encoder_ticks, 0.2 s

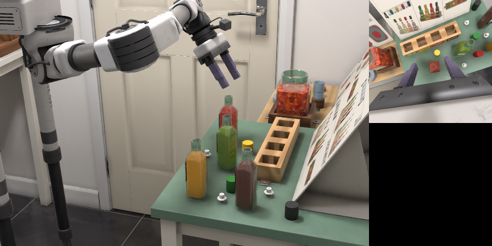R joints 38 105 -79 126 -104 97 102, 692 140 203, 53 -14 -84, -26 -96 0, 68. Torso joints 580. Base. Camera 892 -1272 712, -21 89 -41, 98 22 -3
2485,3244,1147,3479,864,3154,3210,68,580,0,0,2048

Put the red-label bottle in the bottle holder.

2476,3244,1121,3481,835,3158,3247,68,580,0,0,2048
